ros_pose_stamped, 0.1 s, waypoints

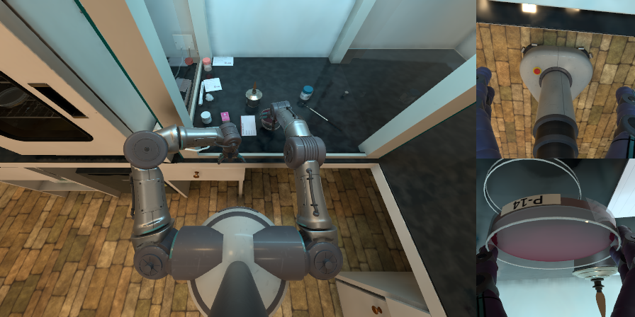R 560 -149 69, 57 1 -82, -3 100 0, 82, tips 0 -49 97, 8 45 97, -8 44 97. L 325 28 74, 0 0 -100, 0 -100 0, 83, tips 0 50 96, 8 -49 97, -8 -49 97. Camera 44 0 643, 46 0 -89, 0 -100 0
right_pose: {position: {x: 0.5602, y: -0.1490, z: 0.0692}, orientation: {x: -0.013, y: 0.954, z: 0.002, w: 0.301}}
right_gripper: {position: 0.0819}
right_thumb: {thumb_x: 0.0000, thumb_y: -0.0486, thumb_z: 0.0968}
right_index: {index_x: 0.0076, index_y: 0.0451, index_z: 0.0969}
right_middle: {middle_x: -0.0076, middle_y: 0.0442, middle_z: 0.0967}
left_pose: {position: {x: 0.3246, y: 0.0278, z: 0.0736}, orientation: {x: -1.000, y: 0.000, z: 0.000, w: 0.000}}
left_gripper: {position: 0.0832}
left_thumb: {thumb_x: 0.0000, thumb_y: 0.0500, thumb_z: 0.0960}
left_index: {index_x: 0.0076, index_y: -0.0493, index_z: 0.0967}
left_middle: {middle_x: -0.0076, middle_y: -0.0493, middle_z: 0.0967}

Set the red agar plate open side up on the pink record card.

right_pose: {position: {x: 0.5558, y: -0.0638, z: 0.0515}, orientation: {x: -0.078, y: 0.950, z: 0.027, w: 0.300}}
right_gripper: {position: 0.0668}
right_thumb: {thumb_x: 0.0000, thumb_y: -0.0361, thumb_z: 0.1005}
right_index: {index_x: 0.0076, index_y: 0.0343, index_z: 0.0989}
right_middle: {middle_x: -0.0076, middle_y: 0.0356, middle_z: 0.0984}
left_pose: {position: {x: 0.3245, y: 0.0277, z: 0.0736}, orientation: {x: -1.000, y: 0.000, z: -0.001, w: 0.000}}
